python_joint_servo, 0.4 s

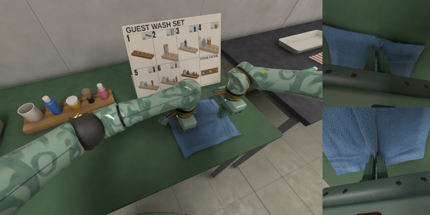R joints 90 43 -106 88 -119 80 -86, 520 -260 816, 0 0 -100, 94 34 0, 6. L joints 63 -5 -73 74 90 -118 40, 448 -77 815, 0 -1 -100, 94 33 0, 7. Torso joints 302. Base. Head 0 52. Camera 154 0 1331, 62 0 -79, 0 -100 0
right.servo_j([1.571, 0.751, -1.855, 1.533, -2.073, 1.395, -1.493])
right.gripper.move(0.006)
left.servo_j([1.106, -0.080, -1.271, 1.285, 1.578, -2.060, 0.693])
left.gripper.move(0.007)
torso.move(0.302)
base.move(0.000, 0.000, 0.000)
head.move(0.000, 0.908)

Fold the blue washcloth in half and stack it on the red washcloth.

right.servo_j([1.590, 0.756, -1.856, 1.538, -2.062, 1.416, -1.506])
right.gripper.move(0.004)
left.servo_j([1.119, -0.075, -1.269, 1.302, 1.607, -2.083, 0.717])
left.gripper.move(0.005)
head.move(-0.002, 0.908)
